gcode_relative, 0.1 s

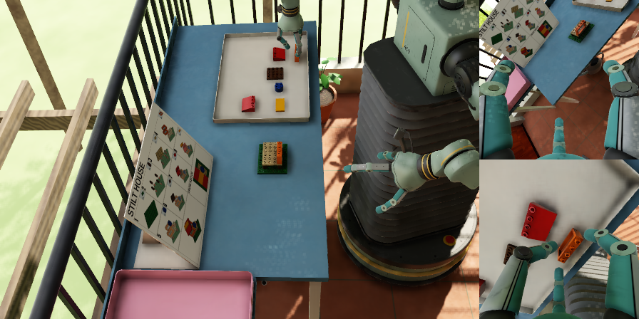R 334 -484 59, 0 0 -100, -94 34 0, 62, tips 0 -12 147, 46 26 147, -45 26 147. L 386 366 279, 57 -51 -64, -68 -73 -2, 142, tips 0 82 147, 71 -41 147, -71 -41 147. Base. Camera 805 1111 1332, -9 -65 -76, -97 23 -9

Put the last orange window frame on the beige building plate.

T1 G91 G1 X0.3 Y-0.1 Z-5.3 A0.0 B0.0 C0.0 S61.5
